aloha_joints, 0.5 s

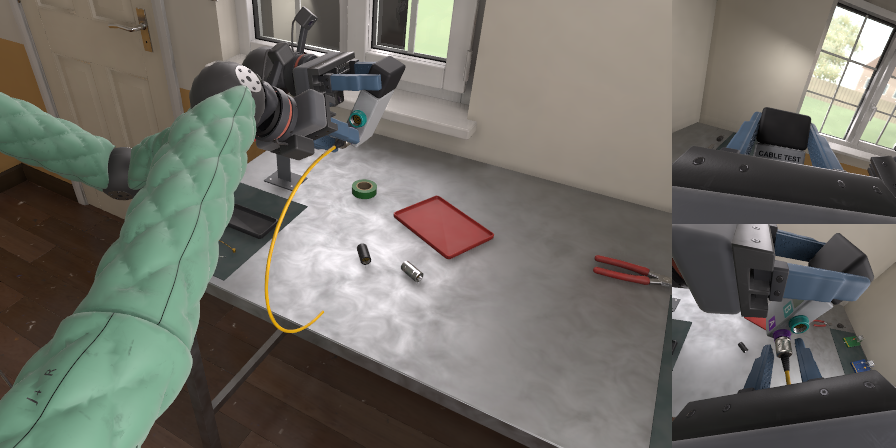R joints 79 33 -78 112 -142 60 16, 845 55 1208, 73 43 -53, 69 -48 54, 31. L joints 38 23 -24 108 -138 30 5, 911 86 1290, 78 -60 17, -61 -79 7, 60. Torso joints 792. Camera 732 -643 1578, 12 79 -60, 99 -15 0
[0.656, 0.395, -0.415, 1.890, -2.416, 0.517, 0.090, 0.54, 1.374, 0.582, -1.366, 1.954, -2.485, 1.048, 0.275, 0.28, 0.792]

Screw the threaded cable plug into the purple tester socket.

[0.656, 0.395, -0.414, 1.890, -2.416, 0.518, 0.091, 0.45, 1.385, 0.574, -1.409, 1.978, -2.637, 1.087, 0.233, 0.00, 0.792]
